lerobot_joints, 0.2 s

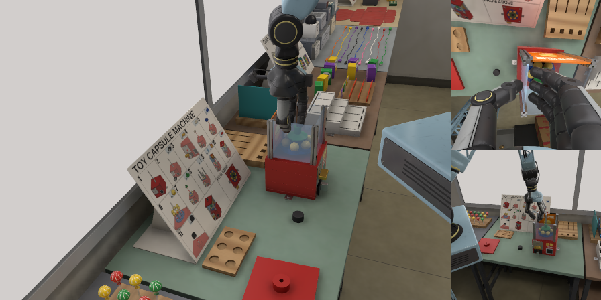R joints -7 36 22 122 -44 29 105, 576 212 246, 9 -8 -99, 75 -65 12, 11, tips 0 -18 175, 30 16 178, 0 16 178, -30 16 178. Torso joints 695. Camera -342 672 785, 82 -24 -52, -32 -94 -7
{"j1.pos": -7.1, "j2.pos": 36.3, "j3.pos": 22.2, "j4.pos": 121.5, "j5.pos": -43.6, "j6.pos": 28.8, "j7.pos": 105.3, "grip.pos": 7, "thumb_x.pos": 0.0, "thumb_y.pos": -18.0, "thumb_z.pos": 175.1, "index_x.pos": 30.3, "index_y.pos": 16.2, "index_z.pos": 177.5, "middle_x.pos": 0.0, "middle_y.pos": 16.0, "middle_z.pos": 177.7, "ring_x.pos": -30.3, "ring_y.pos": 16.3, "ring_z.pos": 177.9, "t1.pos": 694.9}

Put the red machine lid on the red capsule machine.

{"j1.pos": -7.1, "j2.pos": 36.3, "j3.pos": 22.2, "j4.pos": 121.5, "j5.pos": -43.6, "j6.pos": 28.8, "j7.pos": 105.3, "grip.pos": 8, "thumb_x.pos": 0.0, "thumb_y.pos": -19.5, "thumb_z.pos": 175.0, "index_x.pos": 30.3, "index_y.pos": 17.2, "index_z.pos": 177.6, "middle_x.pos": 0.0, "middle_y.pos": 17.1, "middle_z.pos": 177.7, "ring_x.pos": -30.3, "ring_y.pos": 17.7, "ring_z.pos": 177.9, "t1.pos": 694.9}
